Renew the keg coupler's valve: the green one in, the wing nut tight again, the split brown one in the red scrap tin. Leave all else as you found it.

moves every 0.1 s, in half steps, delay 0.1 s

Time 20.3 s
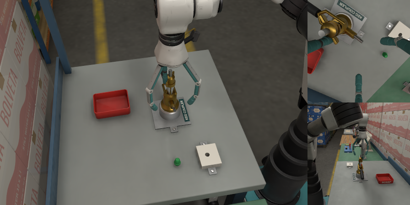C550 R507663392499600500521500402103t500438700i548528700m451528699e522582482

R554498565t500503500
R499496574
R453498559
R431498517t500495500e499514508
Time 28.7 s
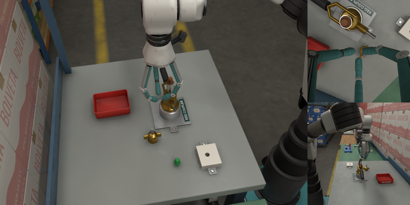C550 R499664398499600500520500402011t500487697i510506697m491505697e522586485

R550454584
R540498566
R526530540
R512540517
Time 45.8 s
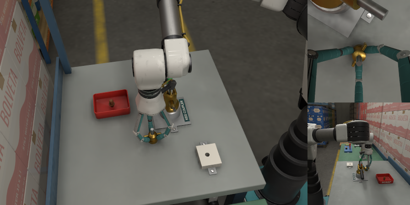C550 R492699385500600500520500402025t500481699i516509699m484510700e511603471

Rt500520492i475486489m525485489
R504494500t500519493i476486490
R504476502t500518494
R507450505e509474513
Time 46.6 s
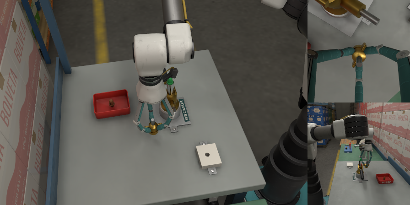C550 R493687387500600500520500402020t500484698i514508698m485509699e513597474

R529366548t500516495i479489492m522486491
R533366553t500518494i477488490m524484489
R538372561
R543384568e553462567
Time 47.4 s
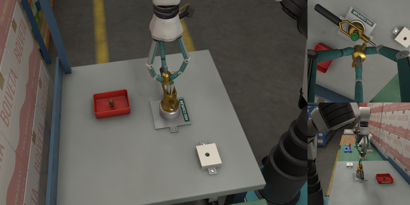C550 R505653408500600499520499402020t500484698i513508698m485509699e530583496

R516510523
R509508509
hold
R504500500502500500500
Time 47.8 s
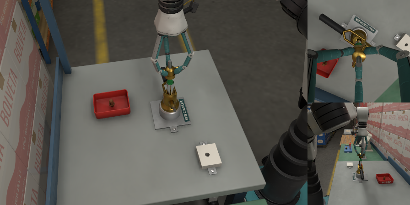C550 R507654411500600500520500402020t500484698i513508698m485509699e532584499

R502498498
hold
R502500498
R504514498
R504530498
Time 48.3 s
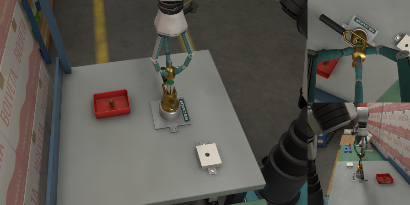C550 R506655411500600500520500402020t500484698i513508698m485509699e531584499

R504538498
R502536498
R502528498
R502518498
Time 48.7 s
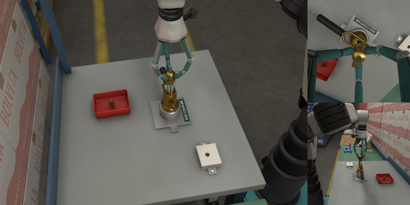C550 R506660411500600501520500402020t500484698i513508698m485509699e530587499

R504510498
R502504498t500511497i484494495m517489493
Rt500513496i481493493m519487492
Rt500516495i479491492m522486491
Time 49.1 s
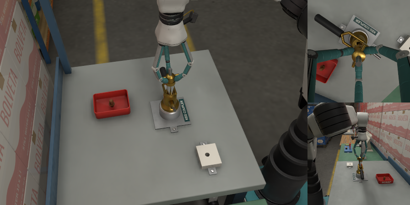C550 R507662411500600500520500402020t500483698i514507698m485508698e530588499

Rt500518494i476490490m524485489
hold
Rt500514496i482492494m518488493
R502500498t500505499i494497498m506496498
R502498496t500499500i501500500m499500500
R505498485t500499500i501501500m499501500
R506498473t500498500i501501500m498501500
R510498461t500499500i501502500m498501500e488486475
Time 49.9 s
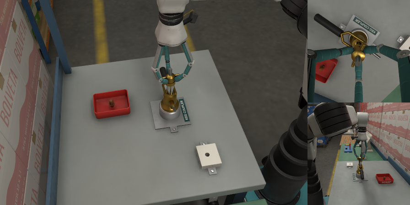C550 R507662410500600501520501402025t500478699i515508698m484509698e529588498

R514496453t500497499i506504500m495503500
R528496453t500494499i511507501m490506501
R540498456t500492499i515509501m486508501
R548498455t500491499i516510501m484509501
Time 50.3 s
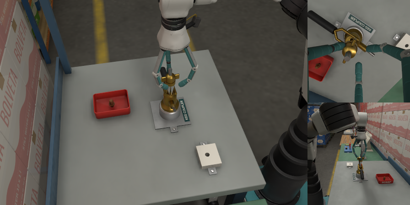C550 R508662406500600501520501402050t500460700i524513699m476514699e527585494

R544496452t500489498i516509500m484509500
R524496435t500487498i516509500m484509500
R499498424t500485499i512507500m487507500
R464500437498500500500t500492499
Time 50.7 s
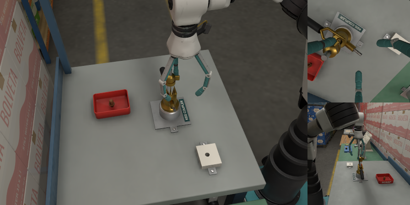C550 R514662396500600501520501402100t500436698i546526700m454526700e523583486

R435498466t500499500i503502500m497502500e484508475
R423496511t500505501e504514520
R431498553t500501501
R493502577
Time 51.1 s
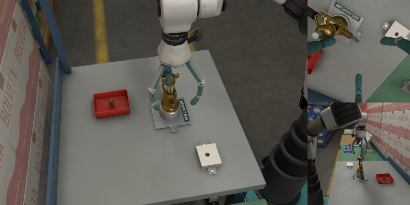C550 R506662393500600500518500402101t500441699i548528700m451528700e522583482

R547498568t500499501
R573498525
R574500479
R544500438e479480450
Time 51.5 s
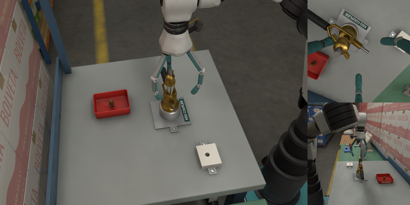C550 R512662401499600499520500402102t500440700i548528700m451528700e526585491

R505500421t500503500e469482431
R458498440t500505500
R429498477t500508500
R426498525t500506500
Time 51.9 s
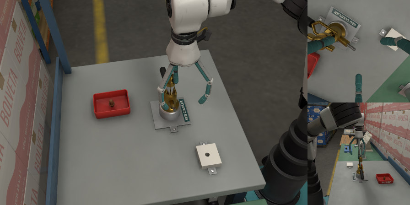C550 R510662392500600500520500402099t500443700i548528700m451528700e522582482

R456500566t500501500
R507498576
R550498560t500496500e536506565
R574500515t500493500
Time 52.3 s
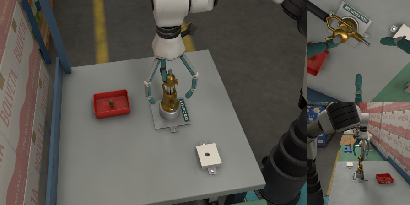C550 R505663400500600499520500402097t500448700i548528700m451528700e524585488

R577500469
R540500432t500498500
R494500420
R451500446t500504500e475498450
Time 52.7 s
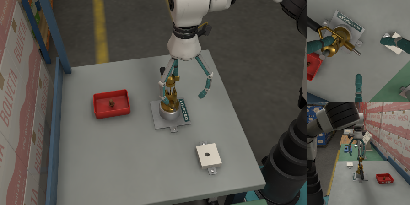C550 R514663397500600500521500402103t500438699i549528700m451528700e525583488

R426498483t500507500e489510485
R429498531t500505500e509518531
R464500570t500501500
R517498575t500498500
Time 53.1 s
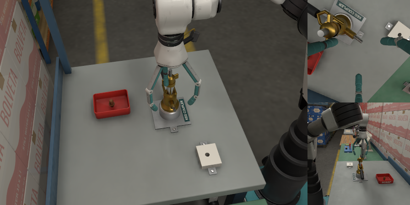C550 R505663394500600500520500402097t500447699i549528700m451528700e522583483

R557498555t500495500
R577500507t500493500
R572498459e491480471
R531500429t500498500
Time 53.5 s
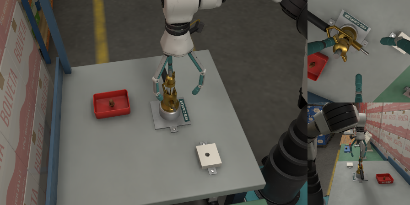C550 R511663402500600499521500402101t500442699i549528700m451528700e526586492

R487500421
R445500453t500504500
R421498491t500507501
R432500541t500504500
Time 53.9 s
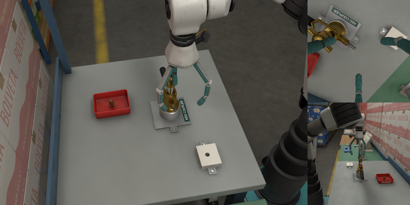C550 R509663392500600500519500402099t500444700i549528700m451528700e521583482

R473500573e531520571
R524498568t500499500e535512569
R559498547t500495500e531500551
R560500522t500494500
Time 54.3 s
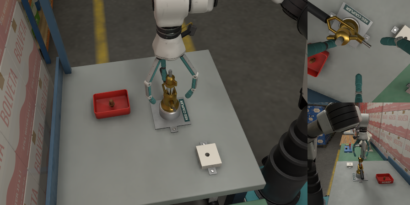C550 R507664402500600500520500402098t500445700i549528700m451528700e525586491

R545498506t500497500
hold
hold
Rt500501500
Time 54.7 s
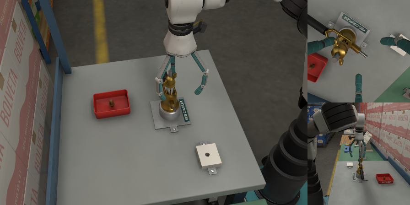C550 R512664403500600500520500402101t500441700i549528700m451528700e526585493

Rt500502500
hold
Rt500503500
R507498493
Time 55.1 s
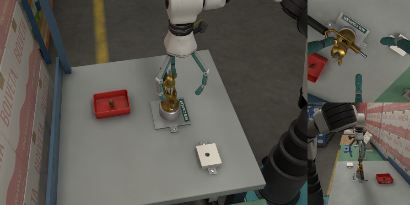C550 R512664403500600500520500402101t500442700i549528700m451528700e527585492

R517498486t500503500
R522498478t500503500
R521498472t500504500
R517498468
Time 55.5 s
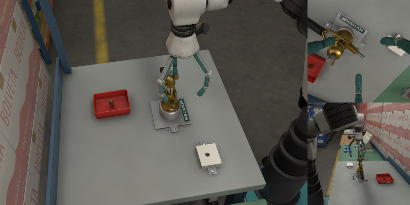C550 R514664400500600500520500402101t500442699i549528700m451528700e526584490

R511498469
R508498473t500506500
hold
Rt500510500
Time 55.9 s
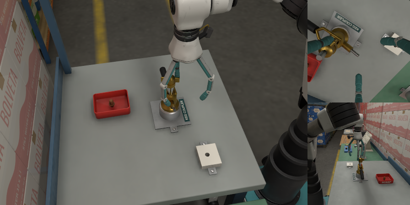C550 R515664397500600500520500402103t500438699i549528700m451528700e524583487

Rt500512500
Rt500514500
Rt500515500
Rt500516500
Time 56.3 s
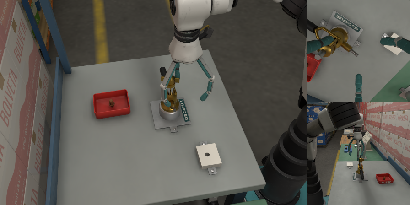C550 R515664397500600500520500402103t500438699i549528700m451528700e524583487

Rt500516500
R503496494t500517500
R505494506t500518500
R506488520t500519500
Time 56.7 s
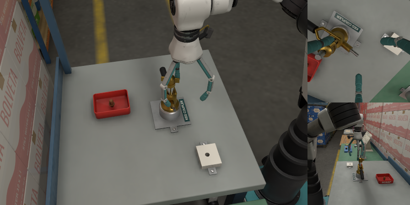C550 R515664397500600500520500402102t500439699i549528700m451528700e524583486

R509468531
R511442535t500511500i503502500m497502500e536486545
R513410527t500498501i508505500m492505500e540470536
R516386519t500483501i512507500m488507500e540456524
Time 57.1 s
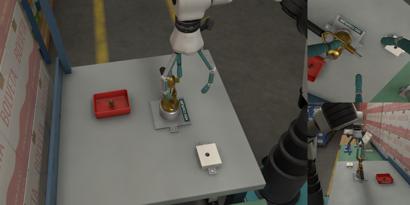C550 R516659402500600500520500402094t500455700i550529700m450529700e527583491

R532372515t500477500i510506500m490506500
R548368518t500483499
R570376521t500491499
R585390526e553456527
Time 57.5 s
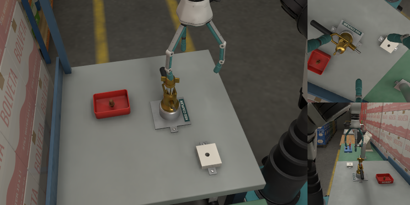C550 R521640404499600500520500402128t500431700i561536700m439536700e533575494

R583416524e549464528
R570440521
R547466514
hold
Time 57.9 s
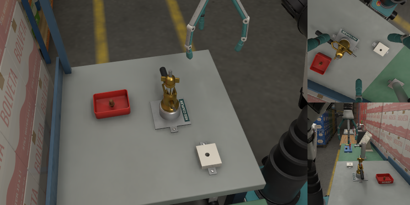C550 R532627408499600499520500402129t500429700i562536700m438536700e540568498

hold
hold
hold
hold
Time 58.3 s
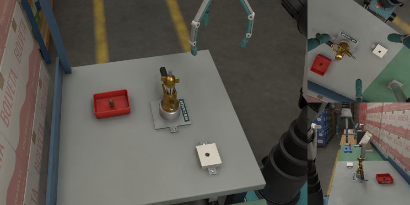C550 R534626409500600500520500402129t500429700i562536700m438536700e542568498

hold
hold
hold
hold
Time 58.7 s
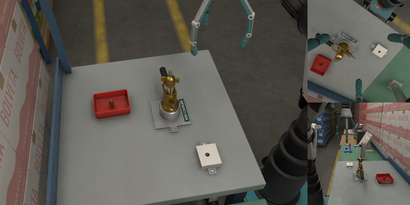C550 R534626409500600500520500402129t500429700i562536700m438536700e542568498

hold
hold
hold
hold
